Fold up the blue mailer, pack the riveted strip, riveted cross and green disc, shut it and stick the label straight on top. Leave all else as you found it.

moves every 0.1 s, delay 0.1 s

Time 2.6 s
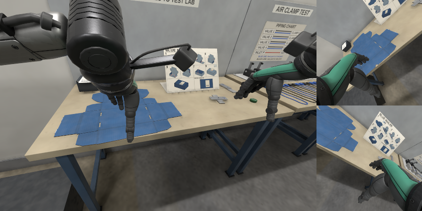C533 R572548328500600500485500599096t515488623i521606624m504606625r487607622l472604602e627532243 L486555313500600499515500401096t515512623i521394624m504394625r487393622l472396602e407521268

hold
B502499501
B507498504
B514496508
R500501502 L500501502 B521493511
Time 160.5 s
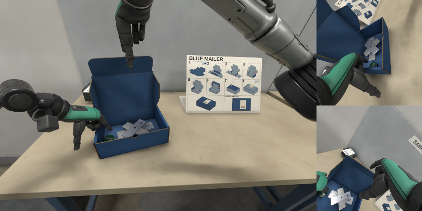C533 R482521343491597521465477591057t515498624i515596625m506543574r490541566l479539560e565519296 L452585326500600503432502427070t515512623i515398625m507457574r490459566l479461559e380547243

R511502517502494500500
R496502536501496500500 Lm499501501
R487502547
R489510532 L499512499
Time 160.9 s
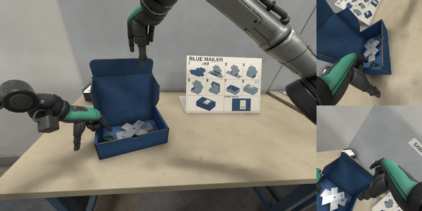C532 R486521351489597523458474587057t515498624i515596625m506543574r490541566l479539560e573523296 L452586326500600503432502427069t515512623i515398625m506457573r490459566l479461559e380547243

R497520504 L504512500
R505522483 L505511500m500500503
R508518478501500501500e521509497 L504511499m500500504
R508510480e517503496 Lm500500504
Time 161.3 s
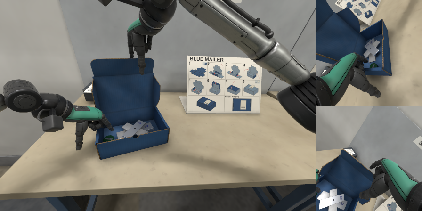C532 R486528352489597524458474587057t515498624i515596625m506543574r490541566l479539560e573526297 L453586327500600503432502427069t515512623i515398625m506459571r490459566l479461559e382547244

R506505482 Lm500498506
R504506487500500501500
R502512494502500501500 Lm500497507
R500516502505500503500
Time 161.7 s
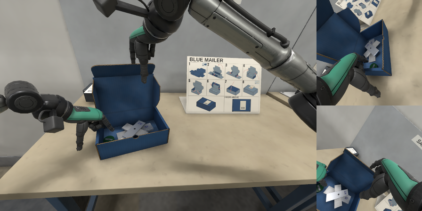C532 R488531346488596525459472587058t515498624i515597625m506543574r490541566l479539560e579528296 L453586327501600503432503426069t515512623i515398625m507459571r490459566l479461559e382547244

R498518508508500504500 Lm499498506
R497520511510500505500i500498501 Lm499498506
R496521512512499506500
R496523513514499508500 Lm499497507
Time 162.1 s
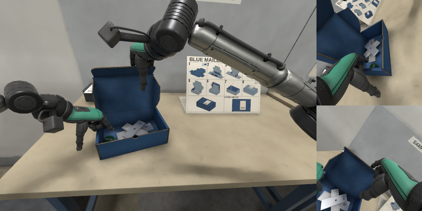C532 R487538349483591537461459582058t515498624i515598625m506543574r490541566l479539560e582534296 L453586327501600503432503426069t515512623i515398625m506459572r490459566l479461559e382547244

R496526513516500508500i500496501e513523496
R495530513517500509500m500500501
R495534513518499510500 Lm500496508
R495536512518499509500i500494501
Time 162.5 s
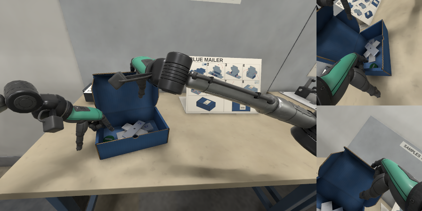C532 R485546354473577558467436570059t515498624i514599625m506543574r490541566l479539560e587543294 L453586327501600503432503426069t515512623i515398625m506458572r490459566l479461559e382547245

R496537510516499508500i501493501
R495535508512499506500i501491501e500530495 Lm499496508
R496532507508500504500i501490501e499523496 Lm499496509
R498513504500500500500i502489502e499505500
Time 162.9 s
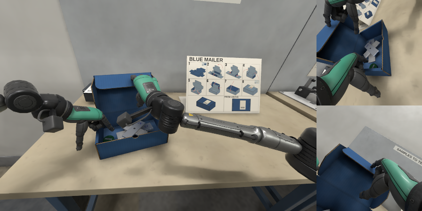C532 R483557358465559573474419553059t515498624i514601624m506543575r490541566l479539560e589557291 L453586327501600503432503426070t515512623i515398625m506457572r490459566l479461559e381547244

R501491499491500496500i502488502e500483503
R505469495482501491500i502489502e499463507 Lm499496509
R506459491476501488500e492460509
R506457488474501487500e487461510
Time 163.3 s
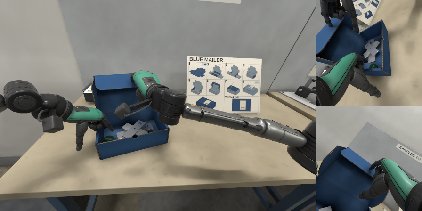C532 R484551355470571564470429564054t515498624i516590626m506543575r490541566l479539560e589552292 L453586327501600503432503427070t515512623i515398625m506457573r490459566l479461559e381547244

R506462485476500488500i500501500 Lm500496509
R507468484480500490500i499505500
R507471484482500491500i499507499
R498471491483502492500i499506499 Lm500496510
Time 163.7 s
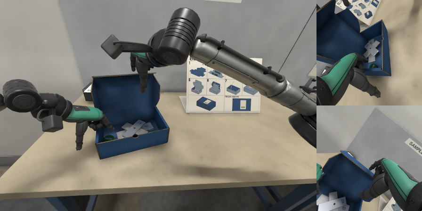C532 R487537347482590539461457582055t515498624i516591626m506543575r490541566l479539560e584538295 L453585327501600503432503427070t515512623i515398625m506457573r490459566l479461559e382547244

R477468505484506493500
R458468518485510494500
R450474525488510495500e423460499
R453482528493508496500e431466491
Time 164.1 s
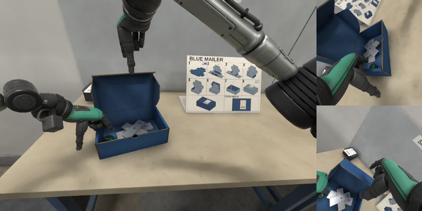C532 R477524348492598518466480592057t515498624i515596625m506543575r490541566l479539560e566525298 L453586327501600503432503427070t515512623i515398625m507457573r490459566l479461559e381547244

R459490532497505498500e438478487
R467498531e449490488 Le501500501
R481501521
Lm499497509
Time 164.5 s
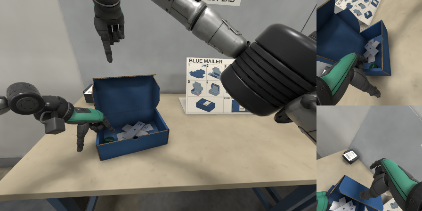C532 R462521358496599512470487594057t515498624i515596625m506543575r490541566l479539560e540516294 L453587327501600503432503427070t515512623i515398625m507457574r490459566l479461559e382547245

R500501505
hold
hold
hold
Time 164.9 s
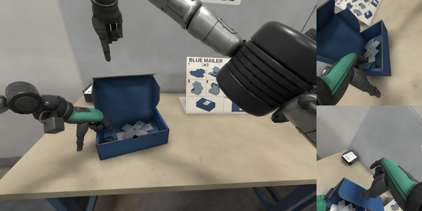C532 R461521359495599513470486594057t515498624i515596625m506543575r490541566l479539560e537515294 L453586327500600503432503427070t515512623i515398625m506457574r490459566l479461559e381547245

hold
Lm499498509
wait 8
Lm500498509
hold
hold
Lm501497508
hold
hold
hold
hold
hold
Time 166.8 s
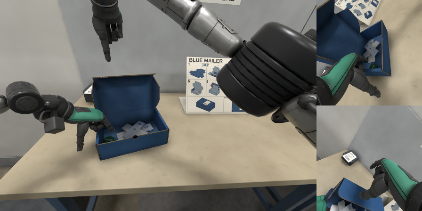C532 R461521359495599514470486594057t515498624i515596625m506543575r490541566l479539560e537516294 L453586327500600503432502427070t515512623i515398625m507457574r490459566l479461559e382547245

Lm499497508
hold
hold
hold
Lm498497508
hold
hold
hold
hold
hold
hold
hold
hold
hold
hold
Lm500497508
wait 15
Lm500497508
hold
hold
hold
hold
hold
hold
hold
hold
hold
hold
hold
hold
hold
Lm499498508
hold
hold
hold
hold
hold
hold
hold
hold
hold
hold
hold
Lm499497509
hold
hold
hold
hold
Re499505501
Re497508503
R499505503498500499500t500503500i500496500 L500511499m500498509
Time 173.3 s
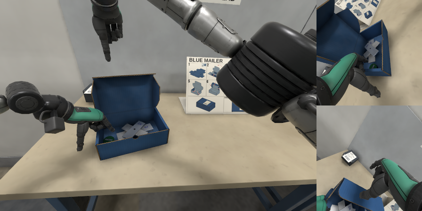C532 R461521359495599514470485594057t515498624i515596625m506543575r490541566l479539560e537516294 L453586327500600503432502427070t515512623i515398625m505457574r490459566l479461559e382547245

R497513504493499497500t500509500i500490500 L499507499
R494523506487499495500t500512500i500487500 L499504499
R493525506486499495500t500511500i500487500 L498502499m501497507
R494521505488499496500t500511500i500488500 L498501500
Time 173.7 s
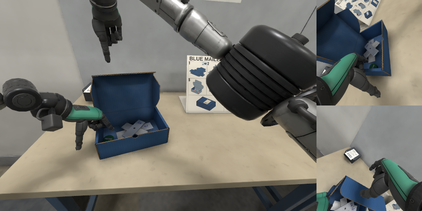C532 R460525359499600504469495595045t515505625i515587625m506543575r490541566l479539560e531517292 L453585326500600502432502427070t515512623i515398625m505457576r490459566l479461559e381546244

R497519503490500496500t500510500i500495500 L499498500m501498505
R499514500493500497500t500509500i500495500 L500488497
R500510496t500500499i500496500m500500499 L501475492m500498502
R503507494t500509499i501485498m500500498r500500498l500501498e529509522 L498468483m500501497
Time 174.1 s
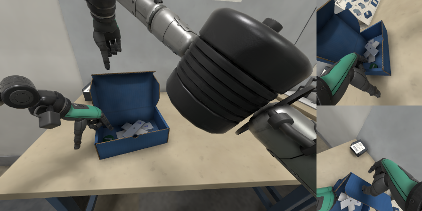C533 R459533359504599489468512594028t515517625i515577625m506543575r490541566l479539560e517515283 L453583325500600501432501427071t515512623i515398625m507455581r490459566l479461559e382546244

R505509492t500501500i500498500m500501500r501500500l501500500e532508522 L495471475m500502494
R503508492t501510499i501492499m500500499r500500499e523504513 L486480474m499502494e489492475
R501507494t500499500i499506501m500500501r500500501l500500501e514504508 L478491478e490495474
R500504496 L472495483
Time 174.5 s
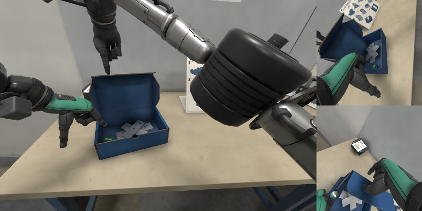C533 R460536356504599489468511594020t515522624i516569625m506544574r490540565l479539559e527518290 L450572317500600501432501427070t515512623i515398625m507457576r490459566l479461559e378542238

R501505497 L472498485498499500500m500500499
R502507496t500497501 L473503501493493494500
R502508495 L473509522487485486500
R502510496 L473515537483480481500
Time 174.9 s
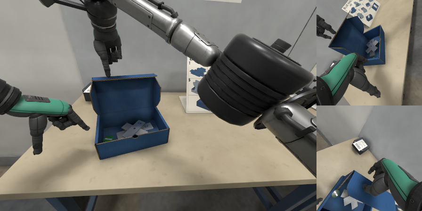C532 R460537355504599489468511594022t515521624i515573625m506543574r490541566l478539559e531519292 L439571313503600498435500424070t515512623i515398625m506457574r490459566l479461559e375542228

R502510496 L474517541483479481500
R502510496 L482519545487483485500
R501510496 L492521549491489490500e517507540
R501510498500500501500 L507522550496495495500
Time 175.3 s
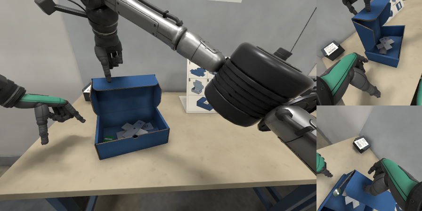C533 R461541353504599489468511594024t515519625i515573625m506543574r490541566l478539559e535521294 L431577328530593480456495410070t515512623i515398625m506457574r490459566l479461559e378545237

R501511499t500501500 L518520546
R501509499502499501500 L531516533
R501506498504499501500 L538510518
R502504496505500502500 L534504502
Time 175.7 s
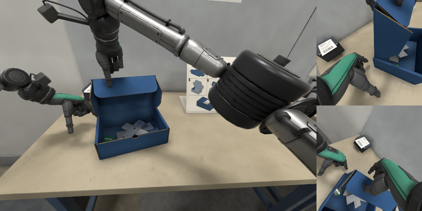C533 R461544352503599490468510594024t515520625i515573625m506543574r490541566l478539559e538524296 L437585345535591477460493409070t515512623i515398625m506457574r490459566l479461559e387548253

R503504494506500503500 L523502490
R503504490509500504500t499501500 L510500490
R505505484513500505500 L504500494
R507508479516499506500
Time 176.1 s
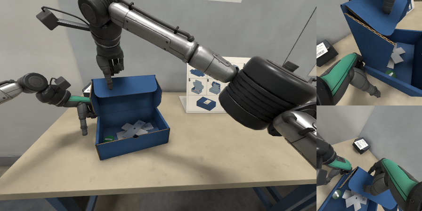C533 R462545350500600499468501595023t514520625i515573625m506543574r490541566l478539559e545526298 L447586344535591478460493408070t515512623i515398625m506457574r490459566l479461559e388549254

R508510477518499506500t501501500 L501500500500500500500
R508511476518499507500 L501500500
R508513476518499507500t501500500
R508516476519499507500t501499500
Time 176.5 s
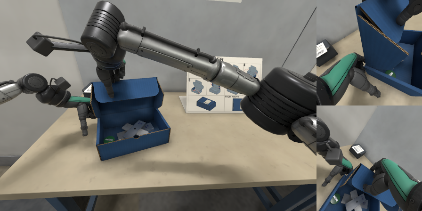C533 R465548343492597524469475592022t514522624i515575626m506543574r490541566l478539559e558530299 L447586344535591478461493408070t515512623i515398625m506457574r490459566l479461559e388549254

R507518476520500507500i500497500
R507521477521500508500t501498500e517514499
R507524477522499508500e513515499 Lm500499501
R506527478523499508500i501495499e508518500
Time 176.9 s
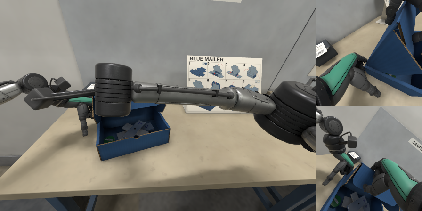C533 R468554335483585550473447581025t515521624i514579626m506543574r490541566l478539559e567536299 L447586344535591478461493408070t515512623i515398625m506457574r490459566l479461559e388549254

R506532480522499508500t501507499i502485498m500500499r500500499e503523501 Le499497500
R505534484519499507500t502519496i503470496m500500497r500500497l501500498e498523500
R504533488517499506500t503531491i505457491m500500497e496522500 Lm500501499
R501523494514500505500t503530489i505455487m500500497r500500497l501501497e494516500
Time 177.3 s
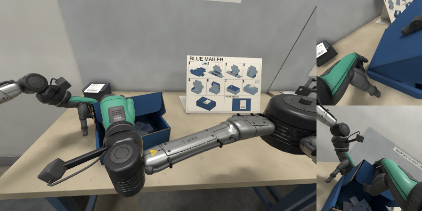C532 R470562328475563574480422559023t515525623i515585625m506542571r490541565l478539559e569543300 L447586344535591478460493408071t515512623i515398625m506456575r490459566l479461559e388548254

R500520495510500503500t502518493i505457487m500501498r500500497e494512501
R499512498506500502500t501511496i504473491m500500497l501500498
Rt500504499i502490498m500501498r500500497l500500498
Rt498499501i500501501m500501498l500500498
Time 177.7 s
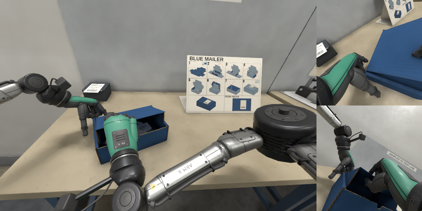C533 R471569326472548583485412546000t518540620i517557621m506542566r490541561l479540556e567548299 L447586343535591478460493408070t515512623i515398625m506457574r490459566l479461559e388548254

Rt497495502i498504502r500501497l500500498
Rt498493502i499505501m500501499r500501497l500501498
Rt498493502i499504501m500502499l500501498
Rt500495501i500502500m500502500r500501499 Lm500500501
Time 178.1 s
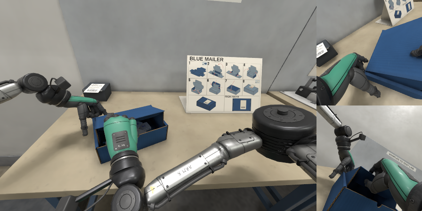C533 R470569326472548583485412545004t516535622i516564624m506543564r490541558l479540553e567548299 L447586344535591478460493408070t515512623i515398625m506457574r490459566l479461559e388548254

Rt500496501i500502501m500501502r500501501l500500501 L500501500
Rm500499504r500500503l501499502
Rt501498500i500501500m500499504r500499504l501499503
Rm500499504l501499503
